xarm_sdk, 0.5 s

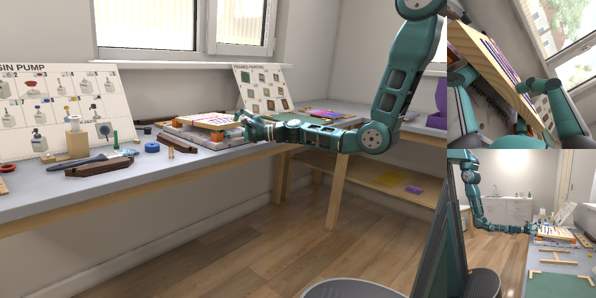R 611 -91 851, 94 -28 19, -34 -80 50, 87, tips 0 -76 151, -3 -1 134, -67 38 152. Base. Camera 94 894 1086, 47 -83 -31, -86 -50 5
arm.set_servo_cartesian([611.4, -91.0, 850.8, 69.2, -57.8, 91.4])
arm.set_gripper_position(500)
arm.move_thumb(0.0, -75.5, 151.4)
arm.move_index(-2.5, -1.5, 133.9)
arm.move_middle(-66.7, 38.5, 152.1)
base.move(0.0, 0.0, 0.0)

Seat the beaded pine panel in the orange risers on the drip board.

arm.set_servo_cartesian([616.6, -92.8, 842.1, 77.1, -58.8, 84.7])
arm.set_gripper_position(519)
arm.move_thumb(0.0, -72.3, 152.6)
arm.move_index(-15.3, -8.3, 118.2)
arm.move_middle(-62.2, 34.2, 153.9)
base.move(0.1, 0.0, 0.0)
